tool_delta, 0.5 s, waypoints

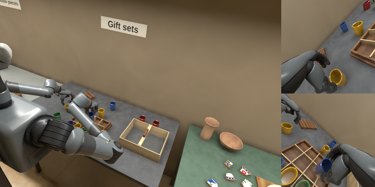R -262 757 865, 1 100 -1, 30 1 95, 42, tips 17 16 124, 26 76 125, 6 74 124, -13 40 64. L -506 824 1071, -1 100 1, -62 0 -78, 60, tips 17 -8 123, 27 -85 125, 6 -85 124, -13 -40 67. Base. Camera 1737, 6 53 85, 99 -12 0

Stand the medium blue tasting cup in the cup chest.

R628522515500500460484t500506500i500495500m500498500r500501495 L500500500500500500499t500500500i500500500m500500500r500500499 B500500500
